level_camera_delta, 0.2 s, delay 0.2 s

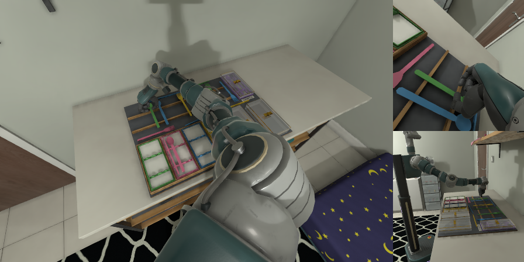R -236 616 554, 1 100 0, -90 1 -44, 7, tips 18 31 106, 18 63 108, 6 43 74, -10 41 65, -22 39 60. Base. Head -56 55. Camera 656, 0 82 57, 100 0 0

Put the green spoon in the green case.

R503506501500500500503t500498500i500502500m500500500r500500500l500500500 B500500500 E501500
